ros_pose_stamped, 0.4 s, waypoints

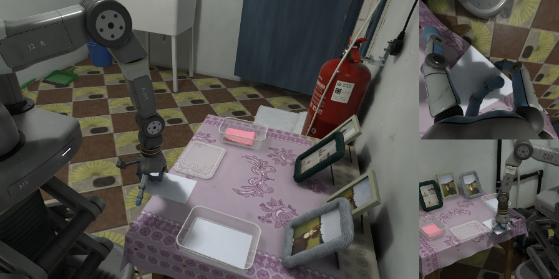R 244 273 -14, 0 0 -100, -1 100 0, 126, tips 0 -90 113, 20 0 123, 0 88 115, 17 0 87. Camera 568 -308 615, -21 80 -56, 95 30 7
pose: {position: {x: 0.2438, y: 0.2734, z: -0.0141}, orientation: {x: 0.006, y: -1.000, z: 0.000, w: 0.002}}
gripper: {position: 0.1261}
thumb: {thumb_x: 0.0000, thumb_y: -0.0901, thumb_z: 0.1134}
index: {index_x: 0.0198, index_y: 0.0000, index_z: 0.1229}
middle: {middle_x: 0.0000, middle_y: 0.0882, middle_z: 0.1149}
ring: {ring_x: 0.0167, ring_y: 0.0000, ring_z: 0.0874}

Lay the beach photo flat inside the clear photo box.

pose: {position: {x: 0.2546, y: 0.2737, z: 0.0112}, orientation: {x: 0.007, y: -1.000, z: 0.000, w: 0.001}}
gripper: {position: 0.1257}
thumb: {thumb_x: 0.0000, thumb_y: -0.0904, thumb_z: 0.1132}
index: {index_x: 0.0197, index_y: 0.0000, index_z: 0.1229}
middle: {middle_x: 0.0000, middle_y: 0.0881, middle_z: 0.1150}
ring: {ring_x: 0.0168, ring_y: 0.0000, ring_z: 0.0872}
